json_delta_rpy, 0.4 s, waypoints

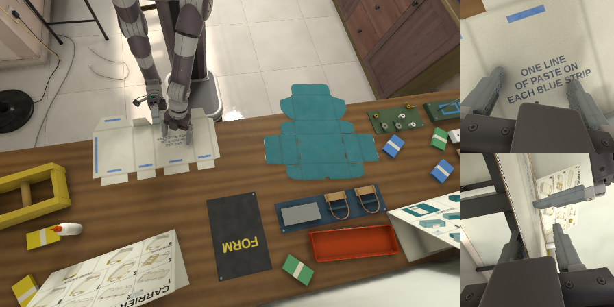R 510 -189 1, 100 -1 1, -1 0 100, 44. L 588 -113 17, 37 -21 -91, -49 -87 0, 94. Base. Camera 980 -34 907, -30 14 -94, 20 98 8

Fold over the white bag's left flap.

{"right": {"rotation": {"roll": 0.1, "pitch": 0.4, "yaw": 0.0}, "grip": 0.05}, "left": {"position": {"x": -0.2, "y": -0.1, "z": -4.0}}, "base": {"forward": 0.1, "left": -0.2, "turn_left": 0.0}}
